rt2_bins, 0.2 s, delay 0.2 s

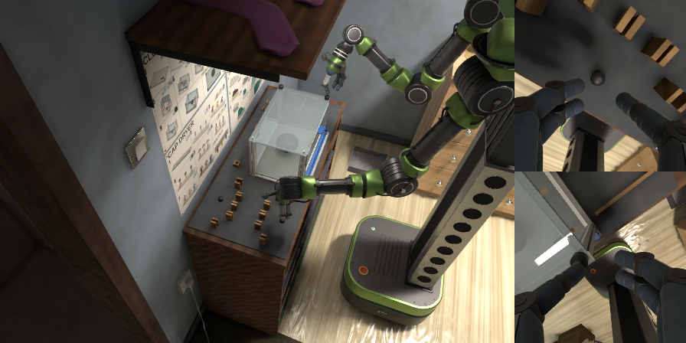R 516 -196 1070, 0 0 -100, -50 -87 0, 30, tips 0 -24 146, 12 23 147, -12 23 147. L 546 345 883, 0 0 -100, 50 -87 0, 32, tips 0 25 145, 12 -24 147, -12 -24 147. Base. Camera 327 1165 2105, 24 -60 -76, -93 -36 0

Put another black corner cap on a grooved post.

0 128 128 128 128 128 128 194 128 128 128 128 128 128 128 128 128 127 128 114 128 130 128 191 128 128 128 128 128 128 128 128 128 128 128 128
